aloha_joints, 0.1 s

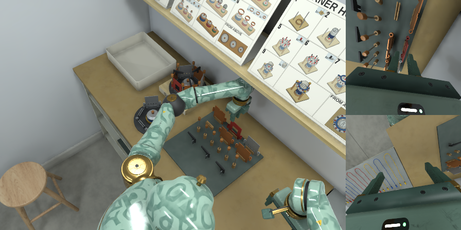R joints 133 28 -94 105 -96 116 -142, 402 -89 323, 0 0 -100, 0 100 0, 110. L joints 96 47 -78 67 127 -122 -15, 587 380 156, -1 0 -100, 97 23 -1, 23. Torso joints 303. Base. Camera 21 -150 1169, 25 53 -81, 90 -45 -1
[1.668, 0.813, -1.359, 1.164, 2.210, -2.134, -0.266, 0.21, 2.319, 0.486, -1.634, 1.825, -1.677, 2.026, -2.473, 1.00, 0.303, 0.000, 0.000, 0.000]

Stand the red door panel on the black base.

[1.632, 0.771, -1.344, 1.135, 2.148, -2.085, -0.319, 0.21, 2.319, 0.486, -1.634, 1.825, -1.677, 2.026, -2.473, 1.00, 0.303, 0.000, 0.000, 0.000]
